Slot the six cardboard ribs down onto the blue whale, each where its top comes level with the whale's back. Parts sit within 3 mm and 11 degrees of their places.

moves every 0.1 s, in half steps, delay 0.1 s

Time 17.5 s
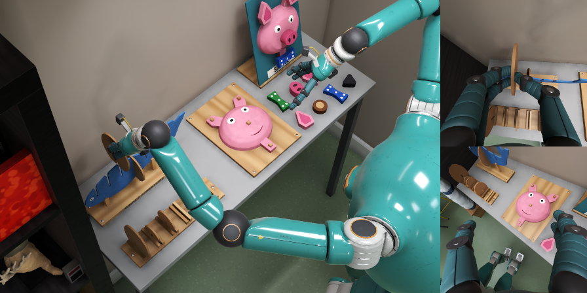C556 R557871555435575488507522597126t500425646i512574647m488574647e661823597 L435870500449578537567509574000t500507644i512492646m488492646e512863434

L500560500
L500552500
L500548500
L502548499
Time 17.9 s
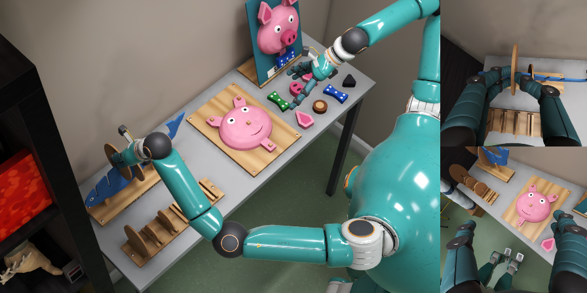C556 R557871555435575488507522597126t500425646i512574647m488574647e661823597 L435883500449577537567509574000t500507644i512492646m488492646e512871431

L502554499
L500558500
L500554500
L501544502
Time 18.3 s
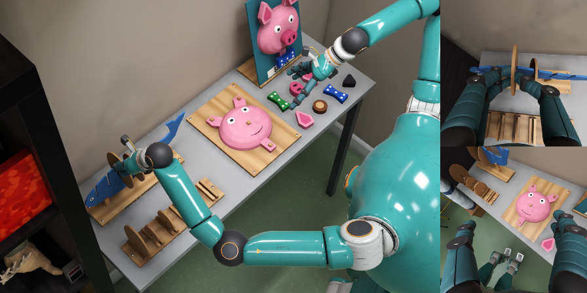C556 R557871554435575488507522597126t500425646i512574647m488574647e661823597 L435894500449578537566509574000t500507644i512492646m488492646e513878428

L500532500
L500522500
L500512500
hold
